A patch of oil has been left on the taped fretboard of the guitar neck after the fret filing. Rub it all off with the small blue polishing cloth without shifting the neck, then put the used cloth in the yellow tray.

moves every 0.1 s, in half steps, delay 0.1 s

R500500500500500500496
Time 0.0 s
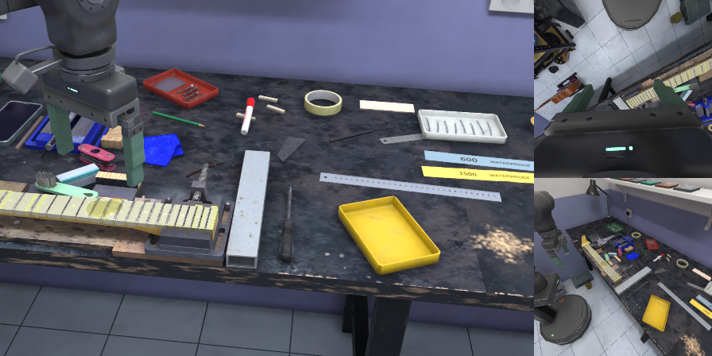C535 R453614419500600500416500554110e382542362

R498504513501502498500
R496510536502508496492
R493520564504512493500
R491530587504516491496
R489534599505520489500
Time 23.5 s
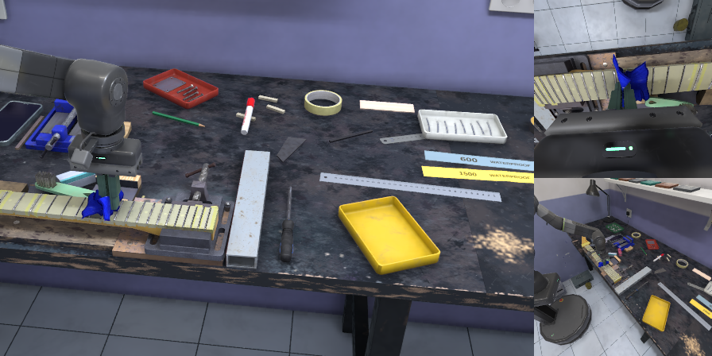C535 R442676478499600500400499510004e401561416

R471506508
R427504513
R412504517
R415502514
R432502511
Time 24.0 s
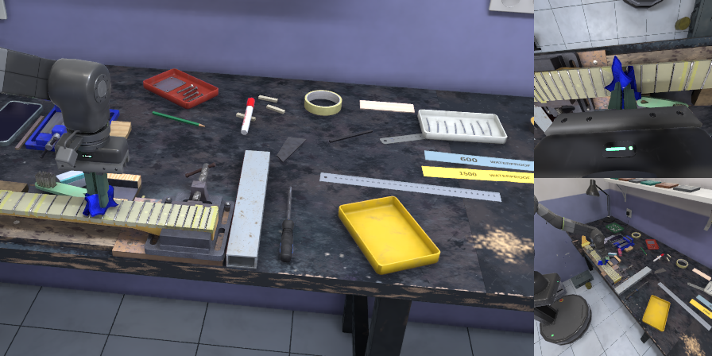C535 R432676481502600500400502509004e397561417

R468504507501500507505
R498506504
R529508501
R555506500
R579504498
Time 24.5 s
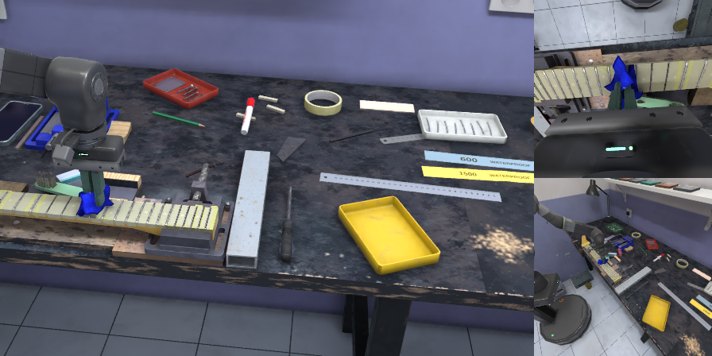C535 R432676481499600499400499509005e396561418

R591504496503500495505
R537506493502500496505
R475506497
R431504500
R407504503
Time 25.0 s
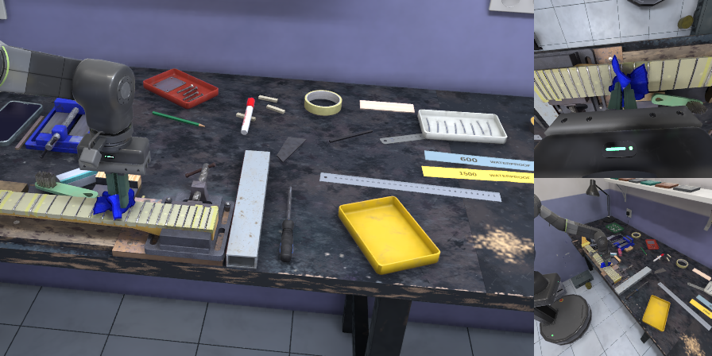C535 R443676480501600500400501510003e402562418

R410504502
R427506500
R474506494
R530504488
R564504483
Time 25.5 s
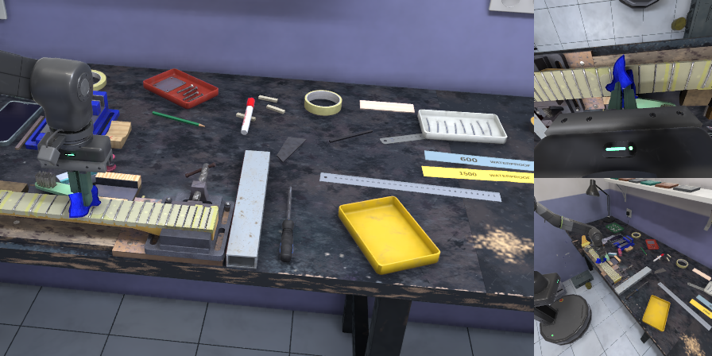C535 R428676481500600500400500509003e394560416

R577506480
R579506481
R562504483
R517506488
R473504491
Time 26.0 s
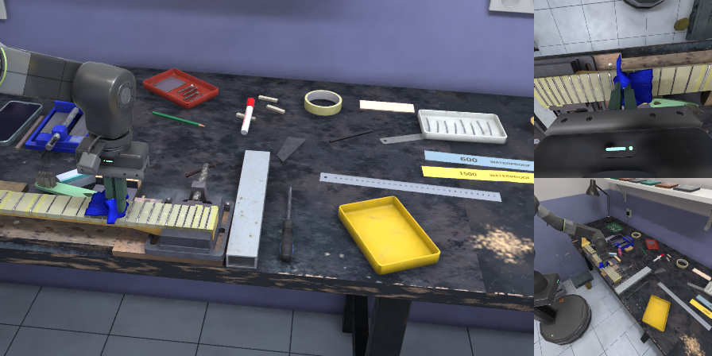C535 R442676477498600501400498509004e402561416

R443504490
R419504492
R415504496
R428504498
R476506495
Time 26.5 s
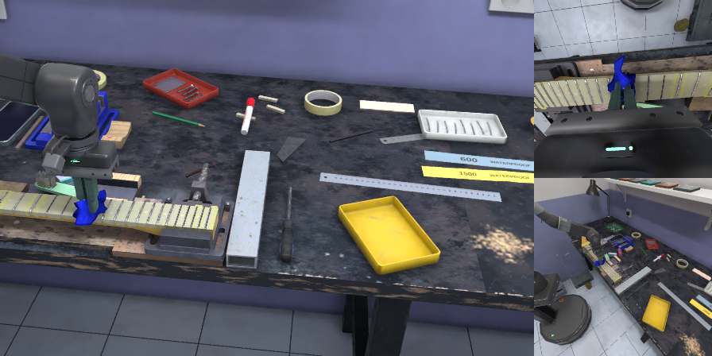C535 R429676476502600500400501509003e395558413

R537506493
R580504492
R598504490
R605508491
R612506490
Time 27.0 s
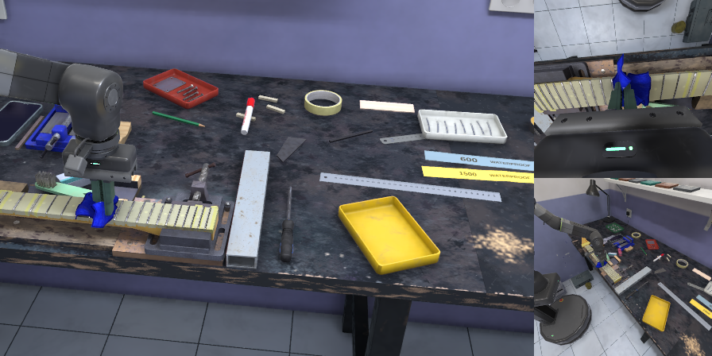C535 R441676474499600501400499509003e400559414

R597506489
R582508491
R549508495
hold
hold
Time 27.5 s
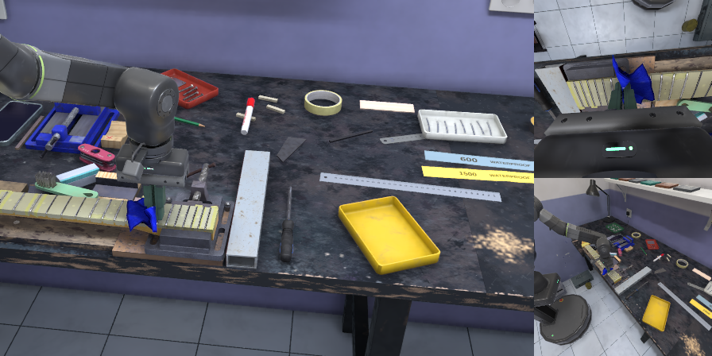C535 R460676472499600501400499509003e411564416

R501504498
hold
hold
R495504497
R462504495
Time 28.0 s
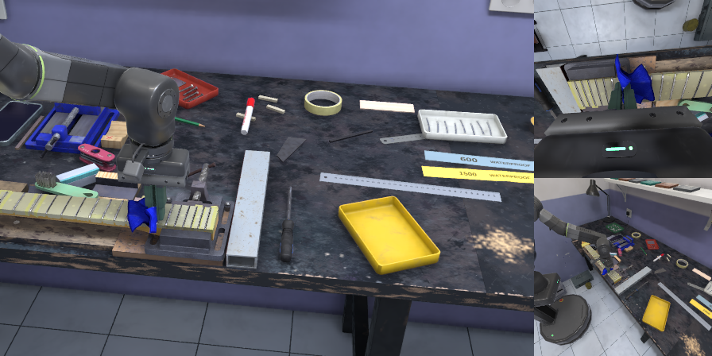C535 R460676472499600501400499509003e411564416

R423504493
R394504495
R383504498
R389502504
R404504504
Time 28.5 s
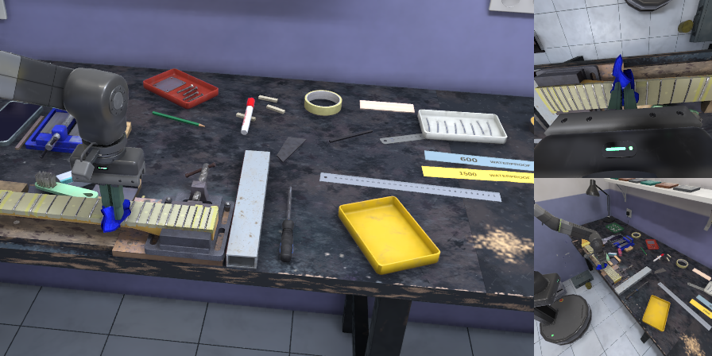C535 R439676472501600500400501509003e401559413

R457506501
R513504497
R546504493
R559504493
R558506495
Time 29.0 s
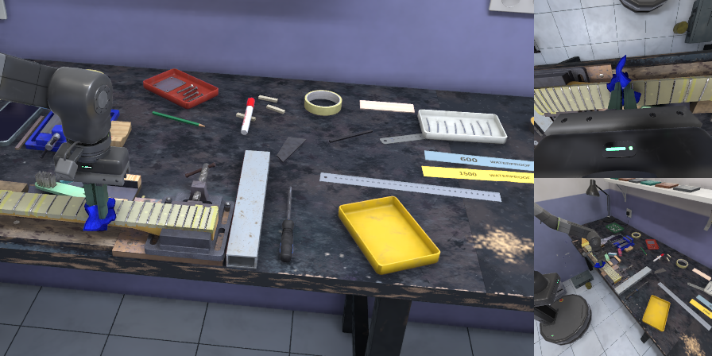C535 R437676472500600501400500509003e398558412

R545504495
R510502498
R479506501
R450506502
R434504503
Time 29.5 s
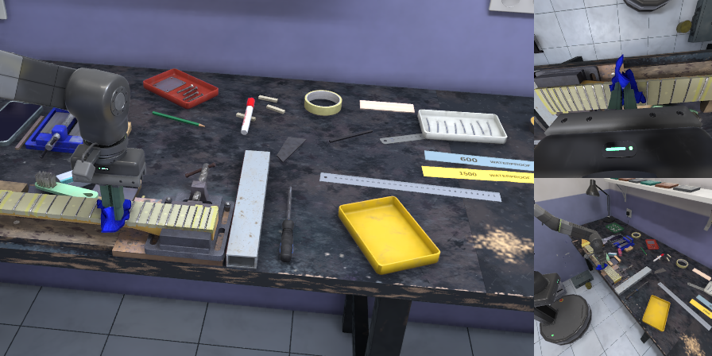C535 R442676472500600501400500509003e401559413

R433504505
R445506502
R485504499
R521504497
R546506496
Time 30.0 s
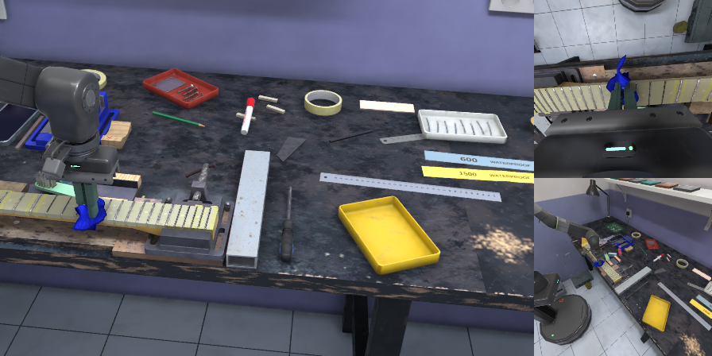C535 R432676472501600501400500509003e395557412

R559504493
R559504493
R555506493
R513504497
R475506501
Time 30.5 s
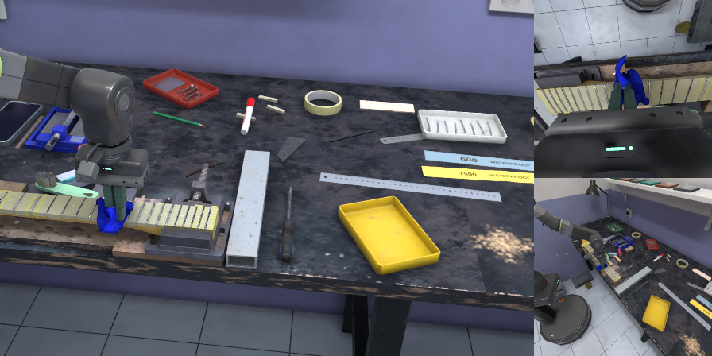C535 R444676471499600501400499509003e402559413

R447504503
R433504505
R436504504
R447504503
R489506499
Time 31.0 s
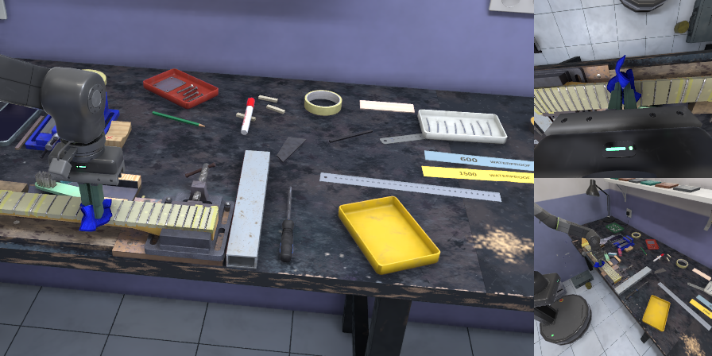C535 R432676472501600500400501509003e396557412

R536506495
R570504494
R586504493
R595506493
R593504492
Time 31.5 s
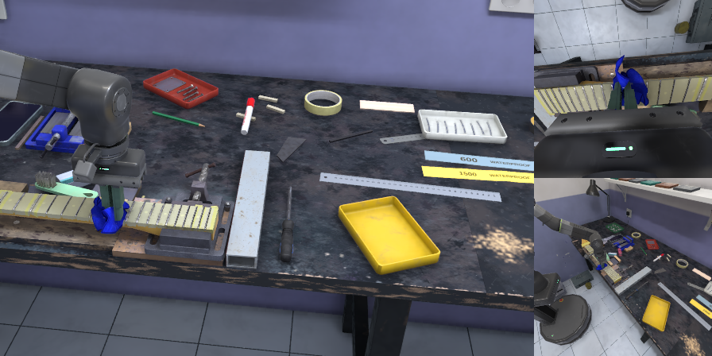C535 R443676472498600500400498509003e402559413

R588506492
R571504492
R542504496
hold
R507506499
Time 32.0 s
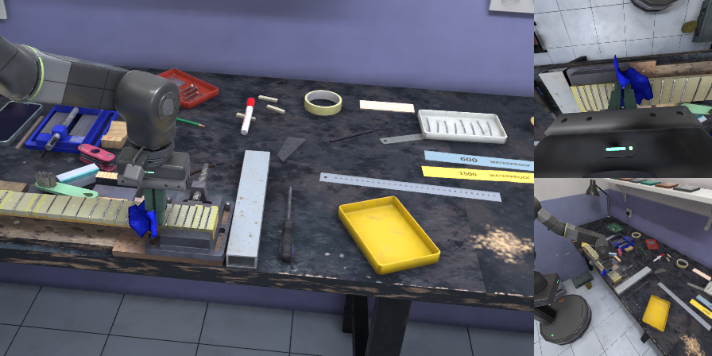C535 R461676470498600500400498509003e411563414

hold
hold
hold
hold
R500504500
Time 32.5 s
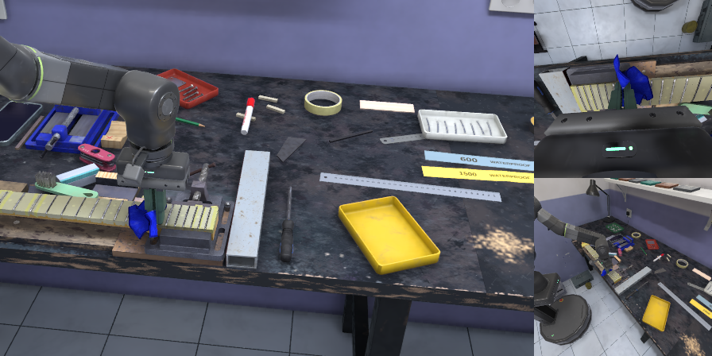C535 R461676470499600500400499509003e411563414

R469504500
R428504501
R394504502
R380504504
R382504504
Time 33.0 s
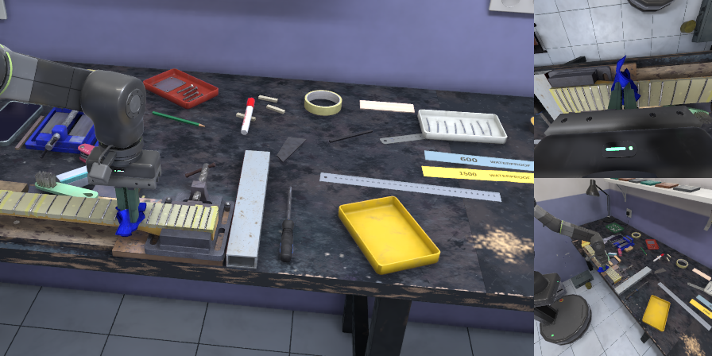C535 R449676470501600500400501510003e404560413

R401504507
R454504504
R508504497
R538506494
R552506494
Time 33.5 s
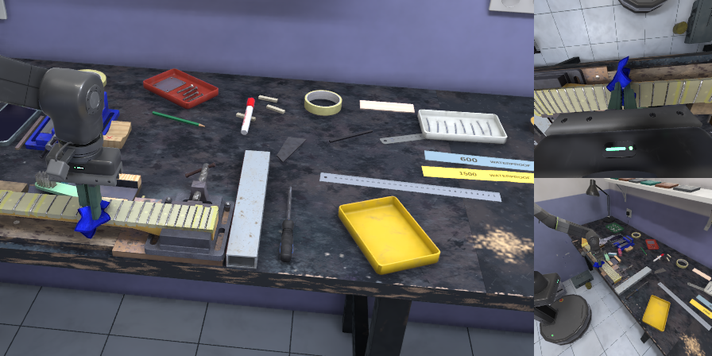C535 R434676471500600500400500509003e396557411

R554504495
R546504498
R501502498
R459504502
R433504505
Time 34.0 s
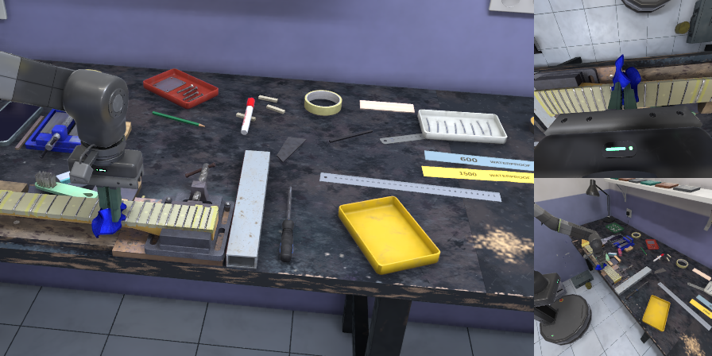C535 R440676471500600500400500509003e401558412

R431504504
R471506499
R528506498
R568504493
R587504491
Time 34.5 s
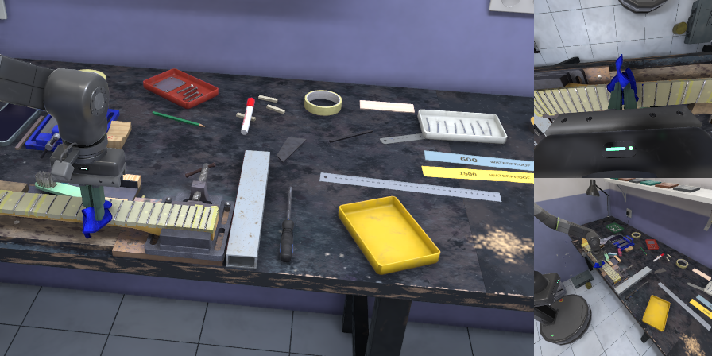C535 R436676471500600500400500509003e397557412

R600506491
R593504492
R588504492
R575506492
R540504495
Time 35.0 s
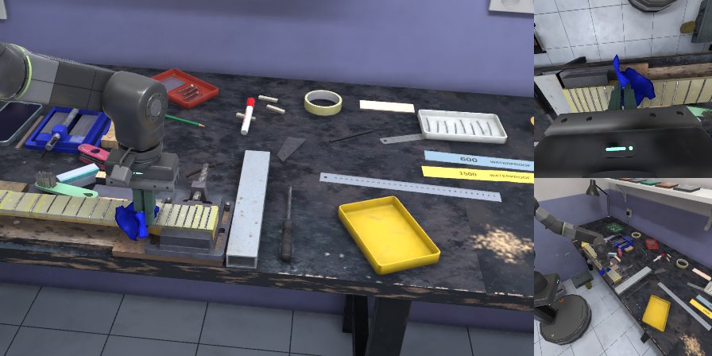C535 R458676469498600501400498509003e409561413

R514504498
hold
R504506500
hold
hold
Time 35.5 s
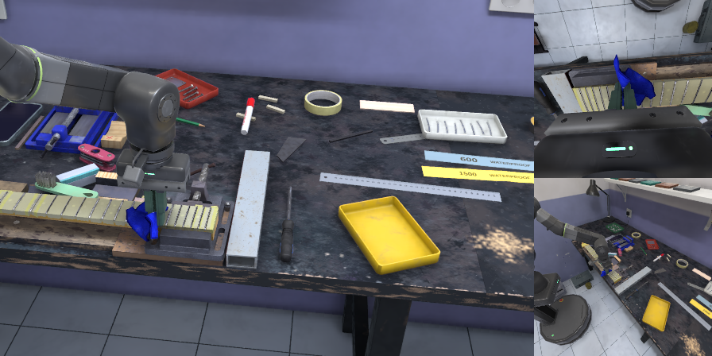C535 R461676469499600500400499509003e411562414

hold
R507482499
R515458501501502498500
R525430503504506497500
R536412504505512498500
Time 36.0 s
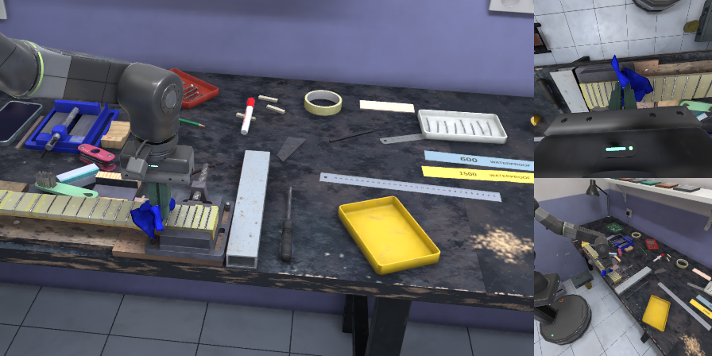C535 R463672469500600500400500510003e411561412

R557416506508522497500
R577434511512528495500
R592458512512530495500
R601476512512530495500
R605492513514530494500
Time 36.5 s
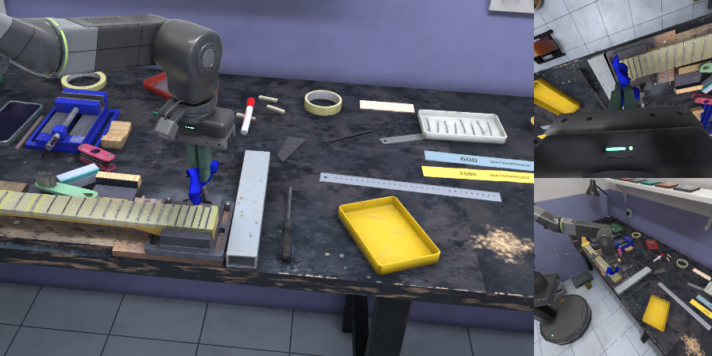C535 R483653472505600509405502532003e415561408

R605498513514530494500
R605500513512530493500
R605502513512530493500
R603502513514530494500
R604500511514530494500
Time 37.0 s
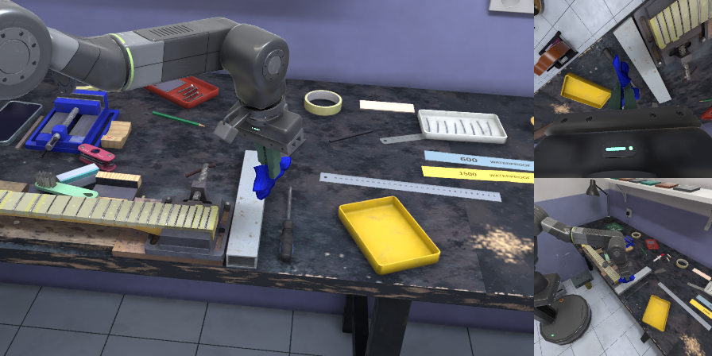C535 R512654475514597518418501558003e430571412

R605500513512530493500
R605500513512530495500
R605502513513530495500
R603506513514528494500
R598522510512530493500
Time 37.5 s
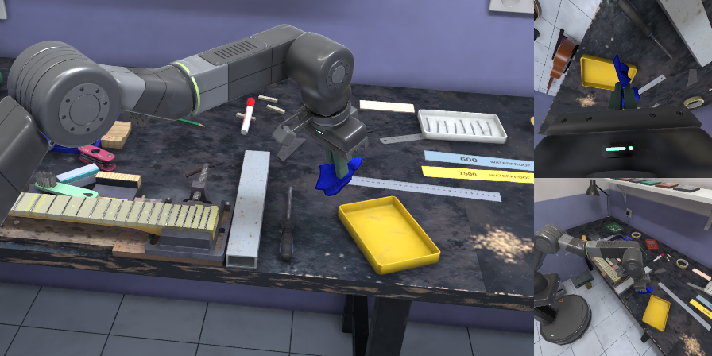C535 R541654479524594524438496578003e446588417

R587540509512530493500
R570566508512530493500
R548580506512528493500
R524580505512524495500
R508568502509518495500
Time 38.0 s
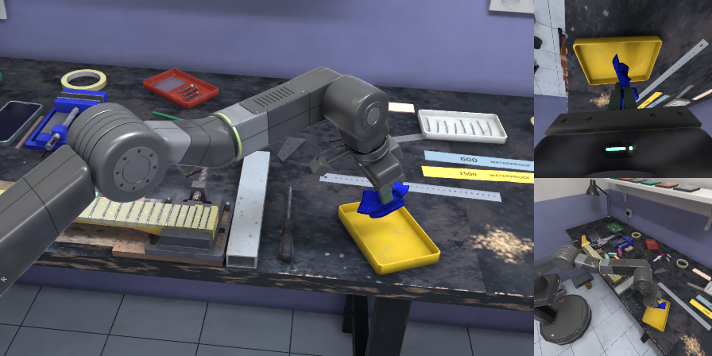C535 R561671481535590526460490591003e458610422

R498552499
R496536500
R496518500
hold
hold
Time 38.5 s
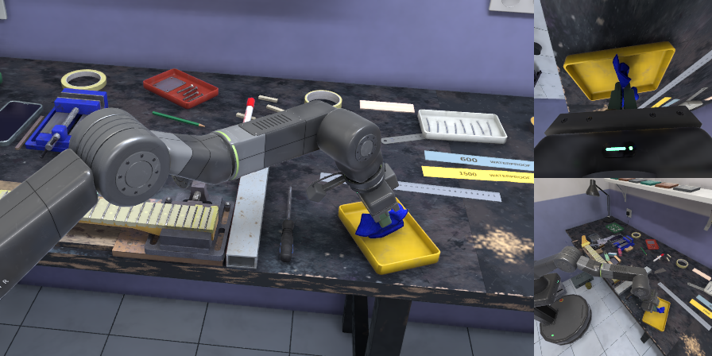C535 R562682481538589526465488593003e459612422

hold
hold
hold
R496498500
R495496502
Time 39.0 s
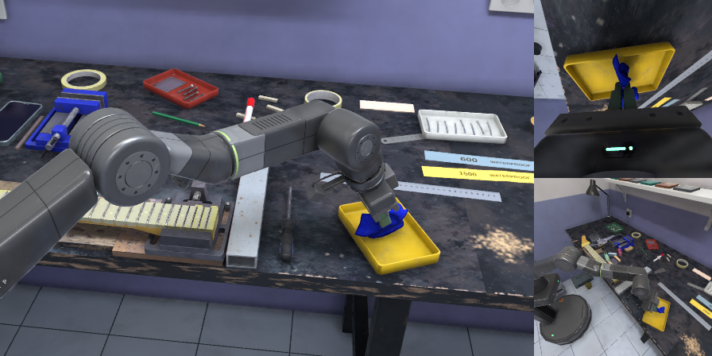C535 R562681481538589526465488593003e459612422

R495496502
hold
hold
hold
R508502502500502500490
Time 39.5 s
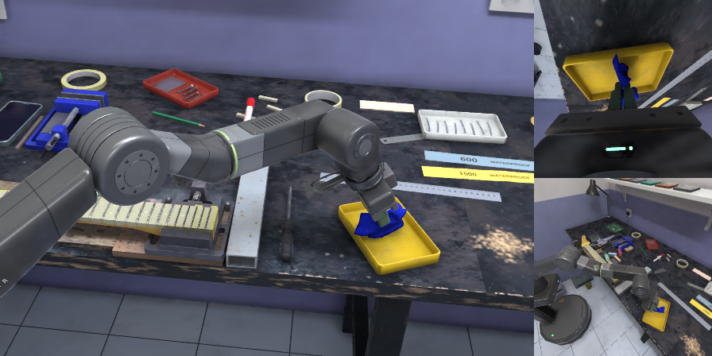C535 R561681482538589526465488593003e458612423

R518510504
R518522504
R510524503
R502518501
R498510499501500498540
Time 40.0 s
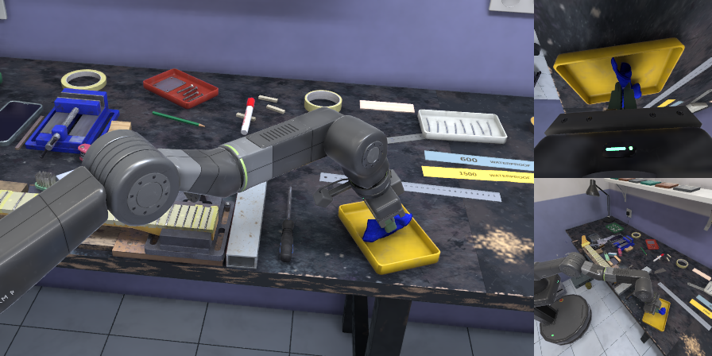C535 R565686483538589526466488593003e461621424

R496504498501500498540
R496500498500500500540
R498498499500500500540
R498498499500500500524
hold
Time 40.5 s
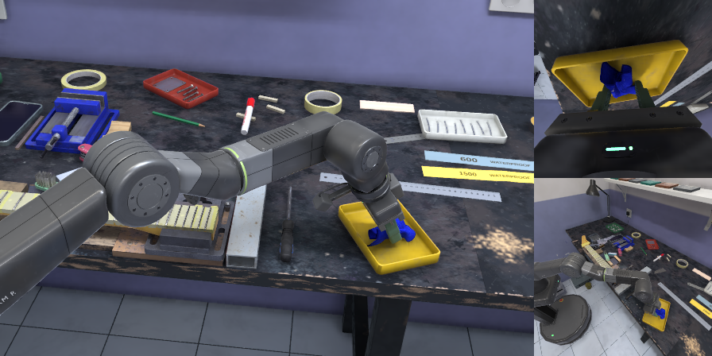C535 R565687483539589526466488593043e461622424

hold
hold
R496494500
R493482496
R489464495
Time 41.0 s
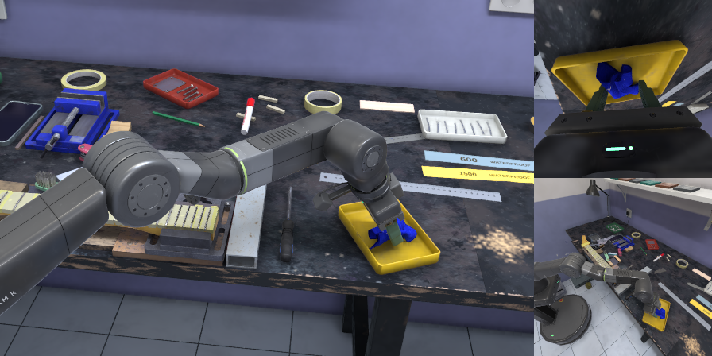C535 R565687483538589526466488593055e461622424

R487444491
R485432490
R483426489
R483428489
R485440490
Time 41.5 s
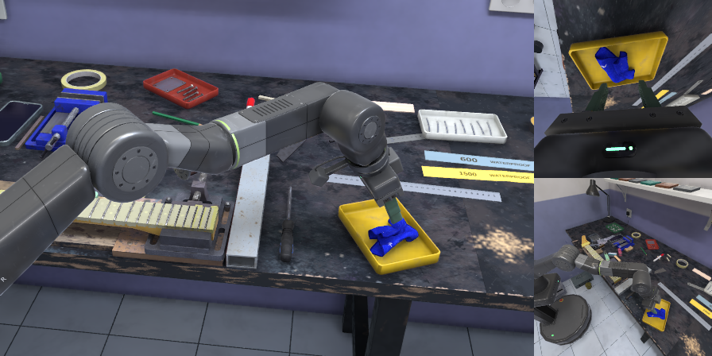C535 R562671480539589526466488593055e458610422

R487456494
R493478496
hold
R498498499
hold
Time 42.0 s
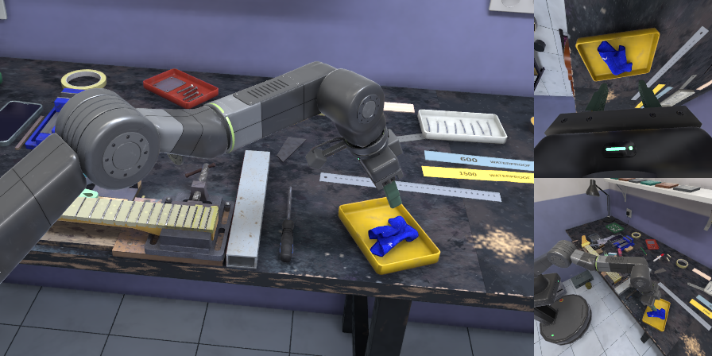C535 R560664479538589526466488593055e456604420

hold
hold
hold
hold
hold
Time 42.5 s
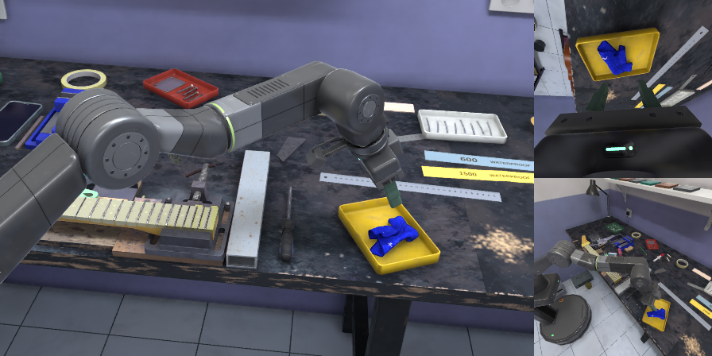C535 R560664479538589526466488593055e456604420

hold
hold
hold
hold
hold
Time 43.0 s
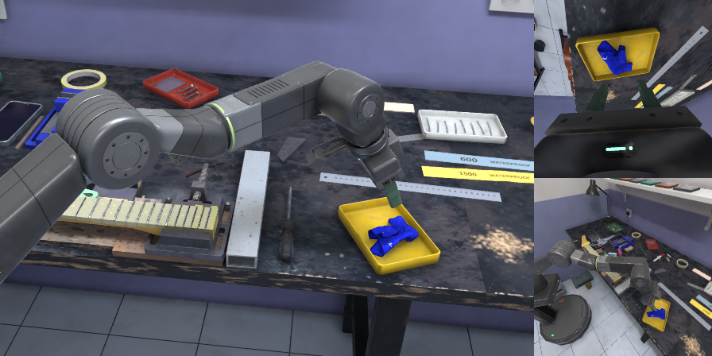C535 R560664479538589526466488593055e456604420

hold
hold
hold
hold
hold
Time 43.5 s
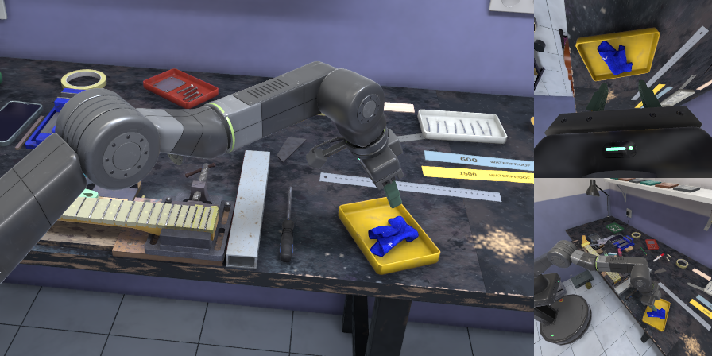C535 R560664479538589526466488593055e456604420

done
